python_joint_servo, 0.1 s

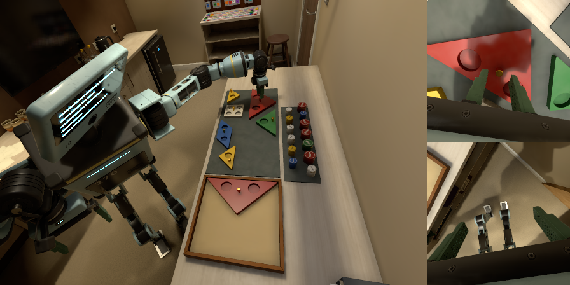R joints 154 35 -88 109 122 -100 78, 413 -128 274, 0 0 -100, 0 -100 0, 110. L joints 125 111 -86 58 85 -96 10, 148 837 76, 0 0 -100, 89 -45 0, 36. Torso joints 326. Base. Camera 850 71 767, -62 35 -70, 62 76 -17
right.servo_j([2.696, 0.603, -1.537, 1.901, 2.127, -1.741, 1.357])
right.gripper.move(0.110)
left.servo_j([2.188, 1.930, -1.493, 1.009, 1.487, -1.667, 0.179])
left.gripper.move(0.036)
torso.move(0.326)
base.move(0.000, 0.000, 0.000)

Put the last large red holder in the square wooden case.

left.servo_j([2.190, 1.926, -1.499, 1.004, 1.491, -1.663, 0.186])
